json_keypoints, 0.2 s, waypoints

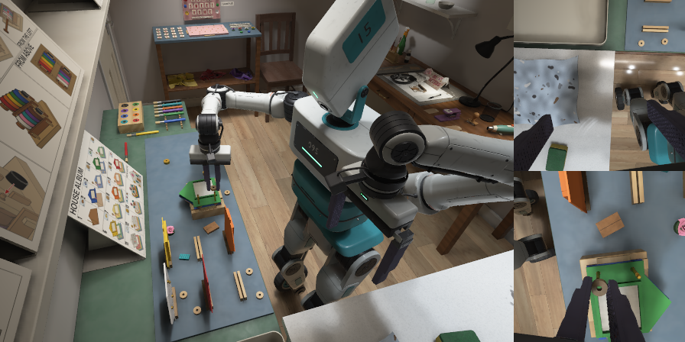R 388 -210 138, 0 0 -100, 90 -43 0, 21. L 287 334 403, 0 0 -100, 0 -100 0, 128. Base. Camera 634 570 912, -36 -67 -65, -89 45 3
{"right": {"points": [388.0, -209.9, 258.0, 369.3, -201.5, 138.0, 405.9, -219.2, 138.0]}, "left": {"points": [287.0, 334.3, 522.8, 287.1, 260.3, 402.8, 287.0, 408.3, 402.9]}, "base": [0.0, 0.0, 0.000]}

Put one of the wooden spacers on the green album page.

{"right": {"points": [387.4, -209.8, 255.5, 378.7, -205.5, 135.5, 396.9, -214.2, 135.6]}, "left": {"points": [286.8, 334.1, 523.1, 286.9, 260.1, 403.1, 286.8, 408.1, 403.1]}}
